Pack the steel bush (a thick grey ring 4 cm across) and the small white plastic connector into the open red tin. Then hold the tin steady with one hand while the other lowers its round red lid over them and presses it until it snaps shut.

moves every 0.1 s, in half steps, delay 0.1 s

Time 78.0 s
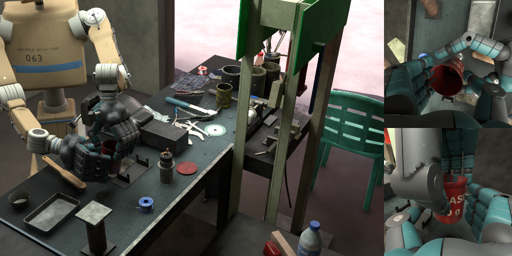C532 R431740574597518483486485402100t500435680i543561683m514561683r486561683l457561683e318720654 L434728574504595470408515535070t500550680i543454683m514454683r486454683l457454683e424704668

hold
hold
hold
R496492510
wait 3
Rt500506500i500494500m500494500r500494500l500494500
Rt500512500i500488500m500488500r500488500l500488500
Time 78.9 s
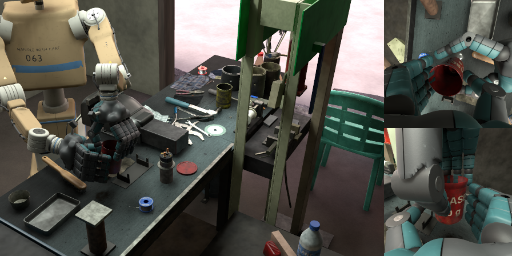C532 R431740574597518483486485402100t500435680i543561683m514561683r486561683l457561683e318720654 L434728574504595470408515535070t500550680i543454683m514454683r486454683l457454683e424704668

Rt500513500i500488500m500488500r500488500l500488500
Rt500513500i500488500m500488500r500488500l500488500
Rt500512500i500488500m500488500r500488500l500488500
Rt500512500i500501500m500501500r500499500l500490500
Rt500505500i500499500m500499500r500499500l500499500
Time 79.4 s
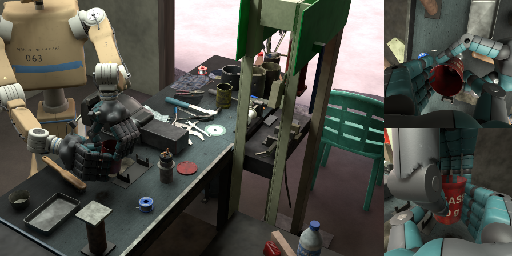C532 R431740574597518483486485402072t500450680i543547684m514547684r486547684l457547684e318720654 L434728575504595470408515535070t500550680i543454683m514454683r486454683l457454683e425704668

Rt500515498i500495499m500495499r500495499l500496499
Rt500523495i500489498m500489498r500489498l500490498
Rt500524495i500488498m500488498r500488498l500489498
Rt500526494i500485498m500485498r500485498l500486498
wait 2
Lt500486498i500506499m500506499r500506499l500506499
Lt500501500i500501500m500501500r500501500l500501500
Li500499500m500499500r500499500l500499500
Lt500501500i500498500m500498500r500498500l500498500
Lt500501500i500497500m500497500r500497500l500497500
Lt500502500i500497500m500497500r500497500l500497500
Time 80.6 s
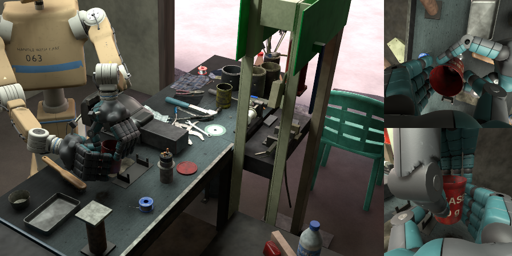C532 R431740574597518483486485402069t500451680i543546683m514546683r486546683l457546683e318720654 L434728574504595470408515535075t500553680i543452683m514452683r486452683l457452683e425704668

Lt500508500i500491500m500491500r500490500l500491500
Lt500514500i500487500m500487500r500487500l500487500
Lt500511500
Lt500507500
Lt500502500
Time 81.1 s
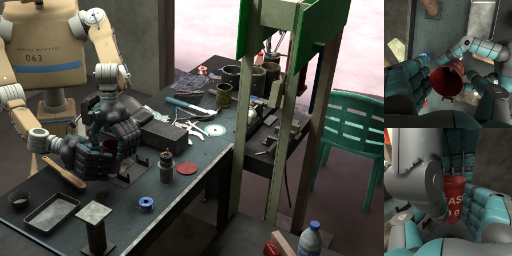C532 R431740574597518483486485402069t500451680i543546683m514546683r486546683l457546683e318720654 L434727574504595469408515535097t500563680i543440683m514440683r486440683l457440683e425704668

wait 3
L497494503501498501500
L500490503
L503480503504496507500
L504466504509490514500
L507450507511486517500t500505500i500495500m500495500r500495500l500495500
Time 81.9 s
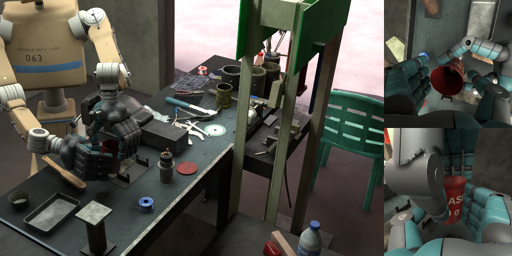C532 R431740574597518483486485402069t500451680i543546683m514546683r486546683l457546683e318720654 L435726574502596472407512533099t500564680i543439683m514439683r486439683l457439683e425701667

L510440510514484520500t500508500i500492500m500492500r500492500l500492500
L518442513514484520500t500504500i500496500m500496500r500496500l500496500
L533452518510488518500t500508500i500493500m500493500r500493500l500493500
L550474527506498511500t500511500i500489500m500489500r500489500l500489500
L567496532499506504500t500516500i500484500m500484500r500484500l500484500
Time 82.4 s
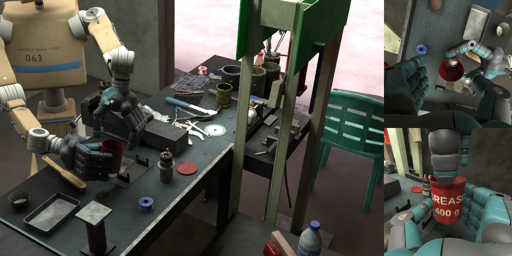C532 R431740574597518483486485402069t500451680i543546683m514546683r486546683l457546683e318720654 L440713577487598483403491521111t500570680i543433683m514433683r486433683l457433683e429680664

L574514536496512499500t500515501i500482500m500482500r500482500l500482500
L578524540494516494500t500515500i500488500m500488500r500488500l500488500
L574534542494520492500i500493500m500493500r500493500l500493500
L568544545497522489500
L560550545500520489500
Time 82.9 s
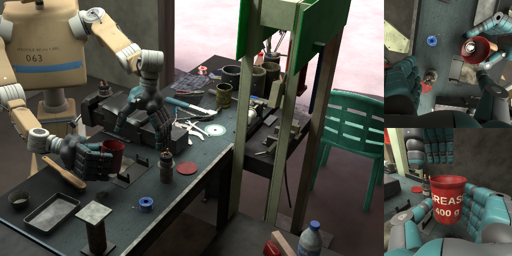C532 R431740574597518483486485402069t500451680i543546683m514546683r486546683l457546683e318720654 L461718585486597482406493533151t500589681i543412683m514412683r486412683l457412683e441683671

L555558546501518490500
L554564548504516490500
R494492509 L550568549504512490500
L548568551506508491500
L547568555508504494500
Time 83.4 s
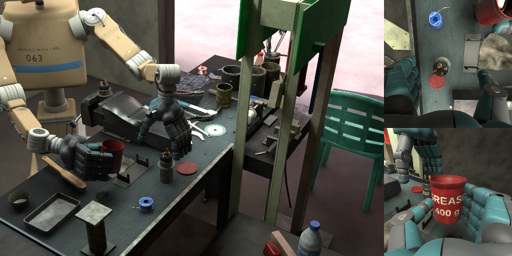C532 R431740574597518483486485402069t500451680i543546683m514546683r486546683l457546683e318721654 L480738598493599487413501550155t500592680i543411683m514411683r486411683l457411683e450697682

L546564553508502494500
L541558552507500496500
L533546546506500497500
L521528532504500499500
L509512520
